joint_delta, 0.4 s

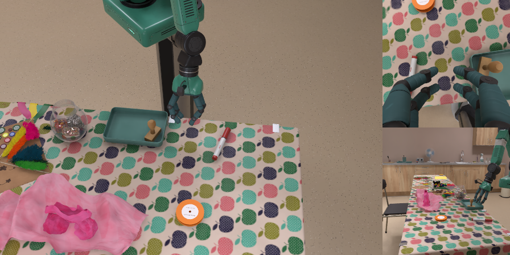R joints -79 42 119 90 -13 39, 211 481 102, 28 27 -92, 61 -79 -4, 27, tips 18 -22 146, 18 21 146, -18 21 146, -18 -21 146. Torso joints 791. Camera 723 1180 1099, -39 -51 -77, -79 61 -1

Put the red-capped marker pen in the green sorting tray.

R418576355787452350499t500500501i500500501m500500501r500500501
